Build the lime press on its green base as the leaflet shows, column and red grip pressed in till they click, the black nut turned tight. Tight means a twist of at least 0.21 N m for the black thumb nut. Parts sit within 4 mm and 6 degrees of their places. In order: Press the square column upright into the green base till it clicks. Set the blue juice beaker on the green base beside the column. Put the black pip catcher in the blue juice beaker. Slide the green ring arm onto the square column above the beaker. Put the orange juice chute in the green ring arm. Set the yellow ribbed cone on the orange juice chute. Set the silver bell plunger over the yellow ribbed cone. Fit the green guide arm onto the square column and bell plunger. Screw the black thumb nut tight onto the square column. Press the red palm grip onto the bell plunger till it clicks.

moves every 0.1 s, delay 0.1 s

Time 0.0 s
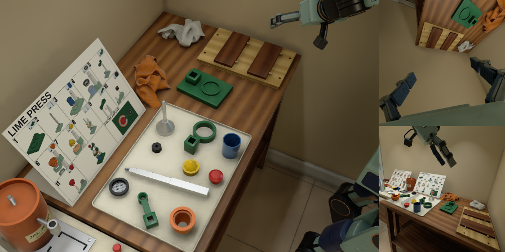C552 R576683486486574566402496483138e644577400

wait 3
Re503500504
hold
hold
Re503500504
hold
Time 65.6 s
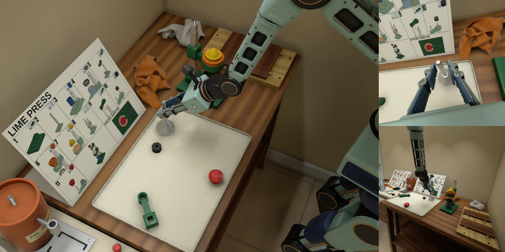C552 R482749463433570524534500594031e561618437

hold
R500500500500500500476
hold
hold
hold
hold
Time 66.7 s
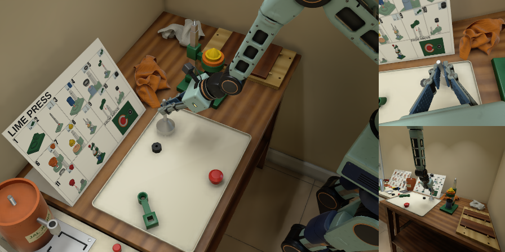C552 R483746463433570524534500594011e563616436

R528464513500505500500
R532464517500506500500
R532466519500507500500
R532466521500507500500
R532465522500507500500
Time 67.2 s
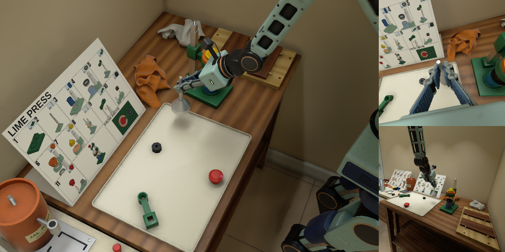C552 R497727470435570531543500590011e578599433

R531465522500507500500
R531465522501507500500
R531465522501507500500
R529466524500507500500
R524466528500507500500
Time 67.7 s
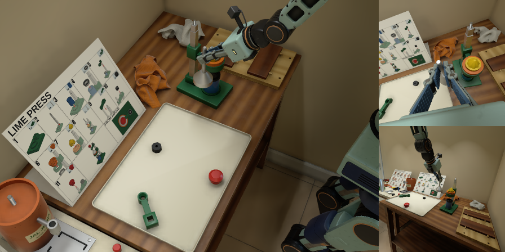C552 R514708481440570539554500584011e598586428

R516468533500507500500
R507470539500507500500
R501483538500505500500
R499503530501504500500
R499517519
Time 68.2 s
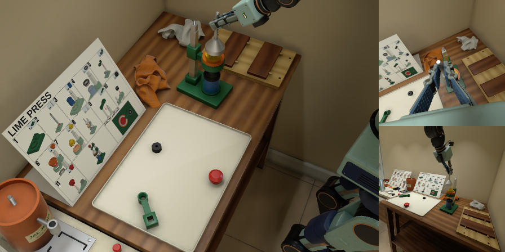C552 R522692499445570545564501577011e609582427

R499521507501501500500
R500516502
hold
R500501499
hold
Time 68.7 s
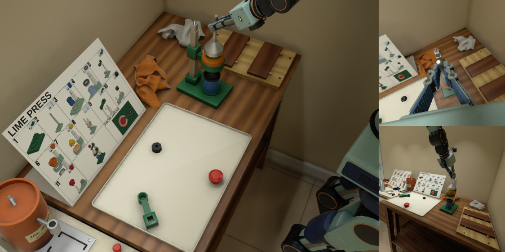C552 R522700505446570547566500575011e603585433

hold
R500502500
R501504499
R500508499
R500510500
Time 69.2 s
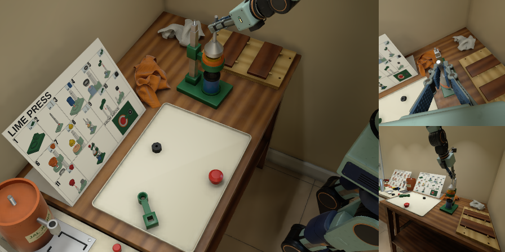C552 R522701504446570547566500575011e603585433

R500511500
R500510500
R500506500
hold
hold
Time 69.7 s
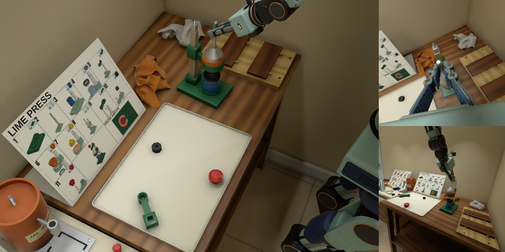C552 R522706504446570547566500575011e599587435

R500500500499500500540
R500500500499500500540
R500500500500500499540
R500500500501500499540
R500500500500500500540
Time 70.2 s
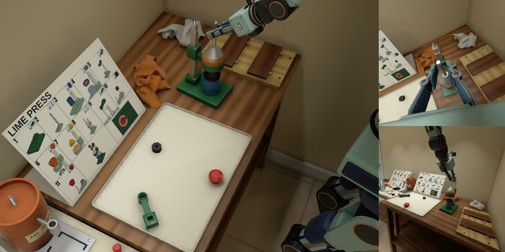C552 R522706504447570547566500575031e600587435

R500501500500500500540
R500500500500500500540
R500500499500500500540
R501500500500500500540
R500500501500500500532
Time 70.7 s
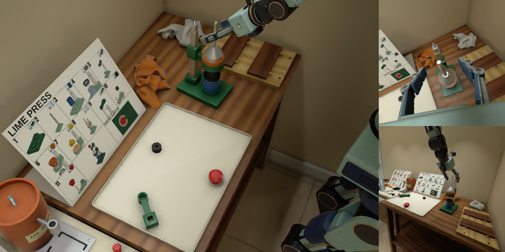C552 R522706504447570547566500575096e599587435

hold
hold
hold
hold
R502495496
R506486489500499501500
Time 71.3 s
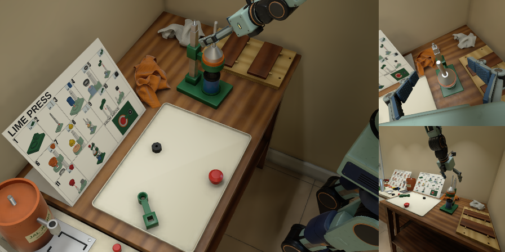C552 R522706504447570547566500575128e599587435

R504487477501495501500
R495501463501491501500
R485514453500488502500
R482519451500487502500
R482521453500486502500
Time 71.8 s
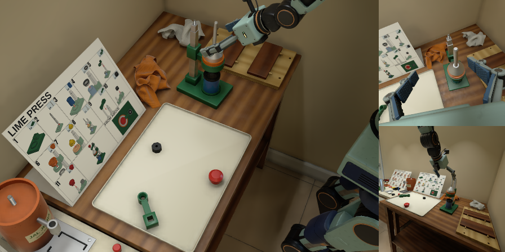C552 R520705489440569541556500583128e603585431

R481522452500486502500
R481522452500486502500
R481522451500486502500
R481521452500486502500
R482521453500487501500
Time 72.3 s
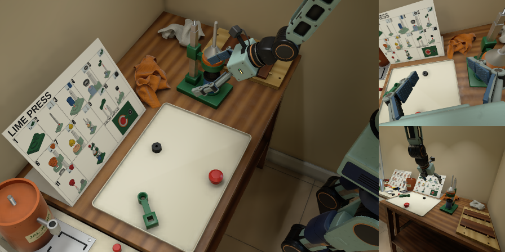C552 R510717463429566524533501594128e593590434

R482522451500487501500
R481521452500487502500
R481521451500486502500
R482521452499486502500
R482521451499486502500
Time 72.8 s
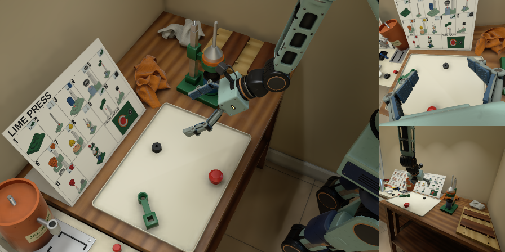C552 R500728437423564506509501600128e579599434

R482521453500486502500
R482521452500486502500
R482520453500487502500
R482521452500487502500
R482523452500487502500
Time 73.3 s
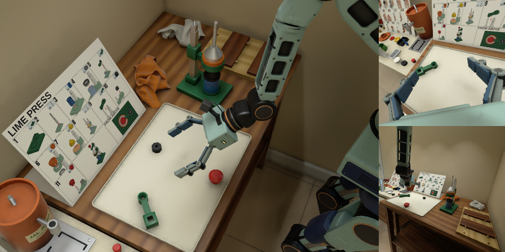C552 R489740411422561486483501599128e564612433

R481527458500488501500
R480533468500491501500
R481533480
R486528489
R492517497500500500500
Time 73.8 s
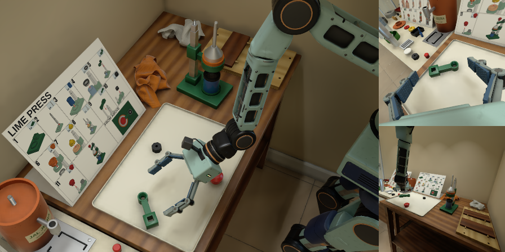C552 R479756391424559472466500594128e552630428

R497507500
hold
hold
R496506499
R492513498
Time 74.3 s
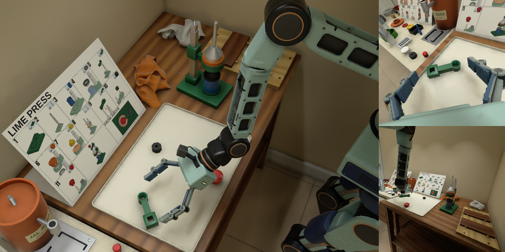C552 R477760390424559472466500594128e550635428

R491517497
R490517497
R491515497
R493513497
R497507498
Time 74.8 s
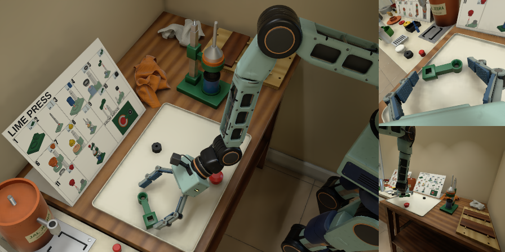C552 R472768388424559472466500594128e546643426

hold
hold
hold
R500500500500500500471
hold
hold
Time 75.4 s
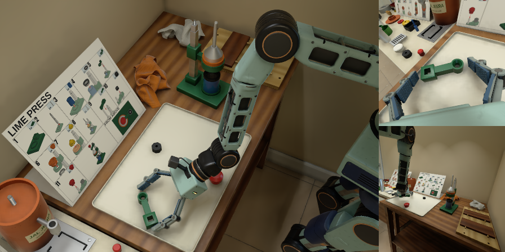C552 R471770388424559472466500594128e546645426

hold
hold
hold
R500498500
R500488502
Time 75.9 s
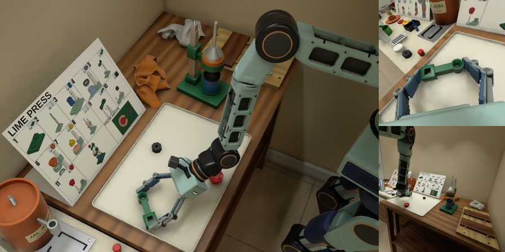C552 R471770388424559472466500594107e546645426

R500477505500502500500
R501472515500508500500
R503473525500514500500
R503475531500518500500
R503479532500518500500
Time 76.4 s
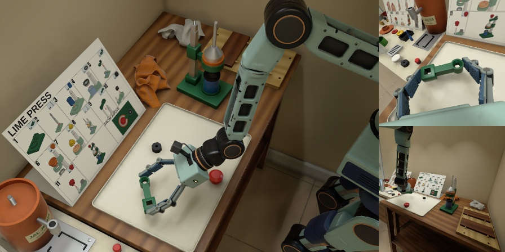C552 R472758396421560484480500598107e549634425

R503480534500518500500
R504481533500518500500
R505481533500519500500
R505481532501519500500
R505480532501518500500
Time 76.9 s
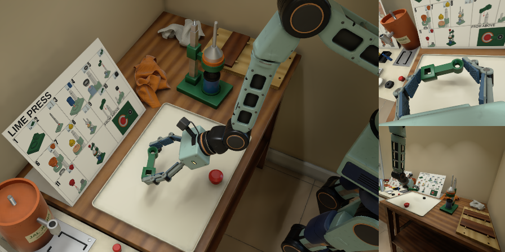C552 R474747414421560512515500599107e554622420

R506480532500518500500
R506481532500518500500
R507481532500519500500
R507480532501519500500
R507480532501518500500
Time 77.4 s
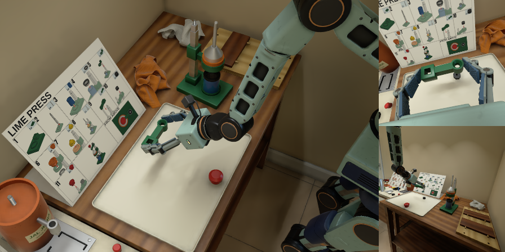C552 R478736432429560538548500588107e559614414

R507480532500518500500
R507480533500518500500
R507481532501518500500
R507481531501518500500
R508480531500518501500
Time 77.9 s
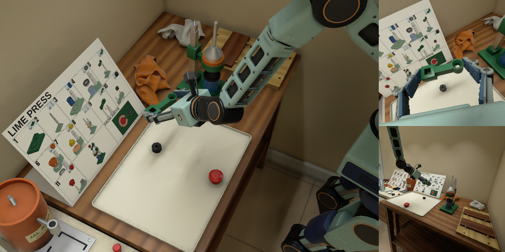C552 R482726450447559560574499567107e563608410

R508480532500519501500
R508480533500519500500
R508481533500518500500
R508480532500518500500
R508481531501518500500
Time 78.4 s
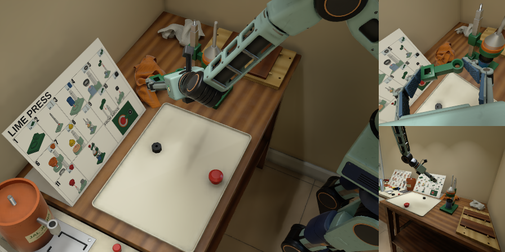C552 R486715467470559575593500537107e565607412

R508481530501518500500
R508481531500518500500
R510480530500517500500
R512480530501518500500
R514480529501518500500
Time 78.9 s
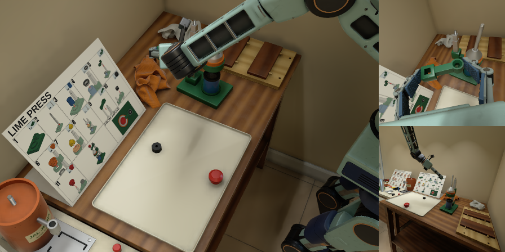C552 R491704484498559581600499503107e563609419

R516480529500518500500
R519481528500518500500
R521480527501518501500
R523480525501517500500
R524480525501518500500
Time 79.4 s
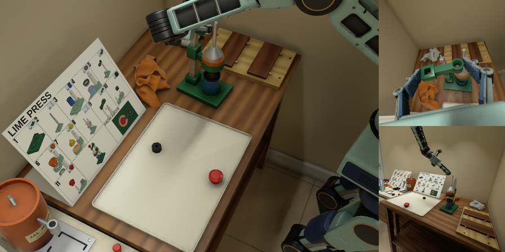C552 R501693499525559577595500469107e561614426

R525481525501518500500
R523487523500516500500
R514499515500510500500
R507510507501505500500
R502511502
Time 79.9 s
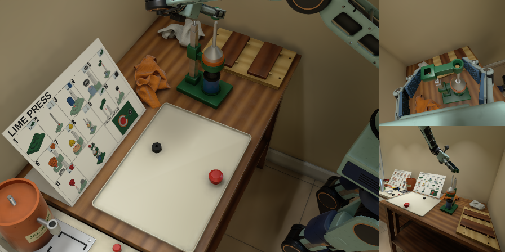C552 R512688510545559567584499445107e560619434

R500504500
hold
hold
R500501499500500499500
R500503499501500499500
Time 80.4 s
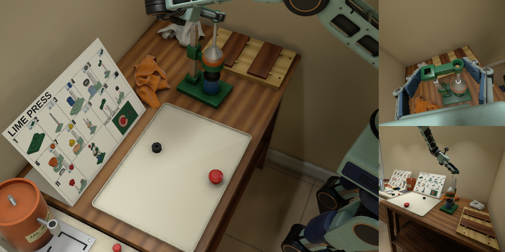C552 R512690510545558568583500445107e559620435

R499509500
R499514500
R500518500
R500519500
R500518500e495508498
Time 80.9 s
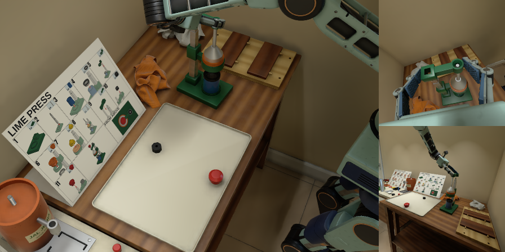C552 R512697510546557568583500445107e557623435

R500514500
R500509499
R500506500
R500508500
R500511500
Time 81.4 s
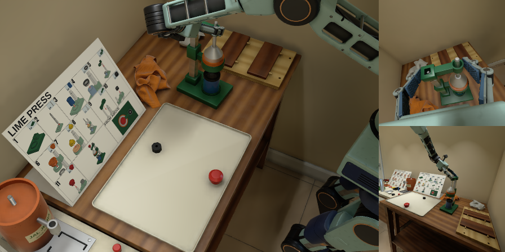C552 R512703510546557568583500445107e556626435

R500512500
R500511500
R500506500
hold
hold
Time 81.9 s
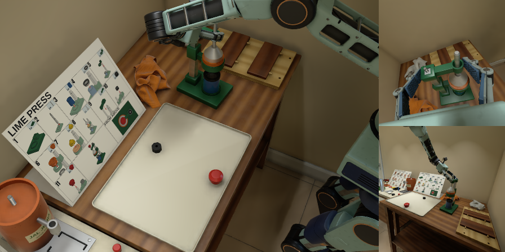C552 R512708510545557568583500445107e554629435

R500501500499500500517
hold
hold
hold
hold
hold
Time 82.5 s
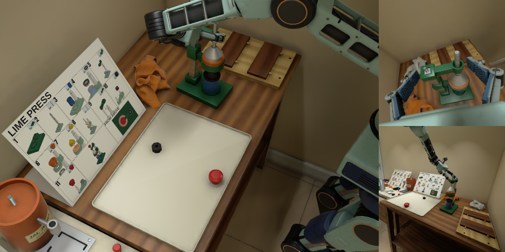C552 R512708510545558568583499445124e555629435

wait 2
R497496496
R493489489
R487491479497498502500
R482505469491496504500
R480518463487495505500
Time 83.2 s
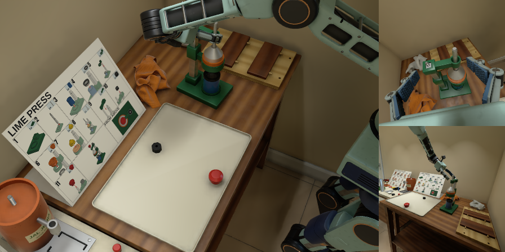C552 R508706503543561567584499446124e555627434

R480526464486495505500
R480530464485494506500
R480531463485494507500e500499500
R480530462485494507500e500500501
R479530462484494506500e500503504
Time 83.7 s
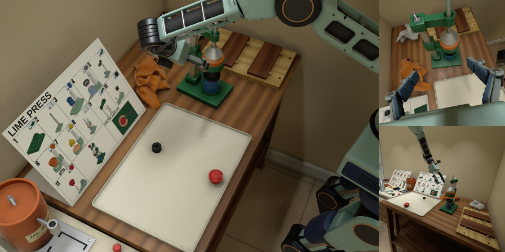C552 R497721483529581551590496456124e555626433

R480530464484494506500
R480531464484494507500
R480531463484494507500
R480530463485493506500
R480530463485494506500e499517516
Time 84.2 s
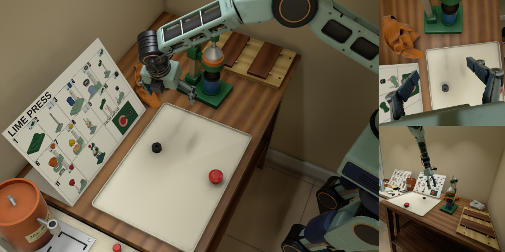C552 R486737463514595528595495468124e554630436

R480530463484494507500e498520519
R481530466485494507500e499523520
R482531468487495506500e497527516
R487529477490496504500e496525509
R494525489494498503500
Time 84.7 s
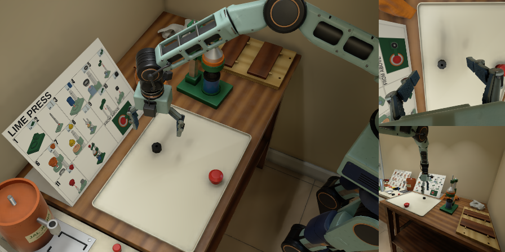C552 R476754444502600504598498479124e553642444

R498516497
R500507499
hold
hold
hold
R500510501500499500460
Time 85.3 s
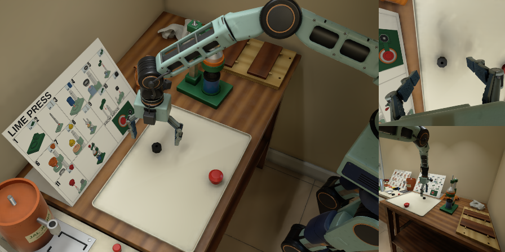C552 R475760442500600500598500480124e552647445

R500519500500499500460
R501522500500499499460
R500517500500499500460
R500510500500500500460
R500503500500500500466
